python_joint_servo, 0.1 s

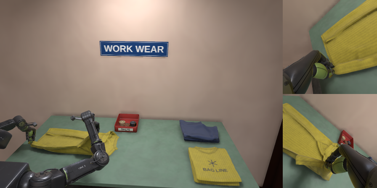R joints 74 39 -43 85 53 -94 28, 600 -267 174, -4 1 -100, 100 0 -4, 0, tips 15 38 125, 22 50 126, 6 49 126, -13 47 122, -28 49 109. L joints 91 33 -90 66 74 -68 37, 645 219 65, -17 1 -99, -99 -1 17, 0, tips 15 -37 126, 22 -51 126, 1 -50 126, -13 -47 121, -27 -49 109. Torso joints 333. Base. Camera -621 -707 994, 92 6 -37, 7 -100 0
right.servo_j([1.289, 0.682, -0.744, 1.485, 0.920, -1.649, 0.497])
right.gripper.move(0.000)
right.move_thumb(0.015, 0.038, 0.125)
right.move_index(0.022, 0.050, 0.126)
right.move_middle(0.006, 0.049, 0.126)
right.move_ring(-0.013, 0.047, 0.122)
right.move_little(-0.028, 0.049, 0.109)
left.servo_j([1.584, 0.579, -1.573, 1.159, 1.295, -1.192, 0.642])
left.gripper.move(0.000)
left.move_thumb(0.015, -0.037, 0.126)
left.move_index(0.022, -0.051, 0.126)
left.move_middle(0.001, -0.050, 0.126)
left.move_ring(-0.013, -0.047, 0.121)
left.move_little(-0.027, -0.049, 0.109)
torso.move(0.333)
base.move(0.000, 0.000, 0.000)

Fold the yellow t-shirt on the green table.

right.servo_j([1.297, 0.672, -0.747, 1.463, 0.914, -1.642, 0.487])
right.move_thumb(0.019, 0.071, 0.109)
right.move_index(0.019, 0.031, 0.118)
right.move_middle(0.005, 0.040, 0.120)
right.move_little(-0.028, 0.050, 0.109)
left.servo_j([1.585, 0.569, -1.573, 1.140, 1.298, -1.197, 0.631])
left.move_thumb(0.019, -0.073, 0.109)
left.move_index(0.018, -0.030, 0.117)
left.move_middle(0.004, -0.040, 0.121)
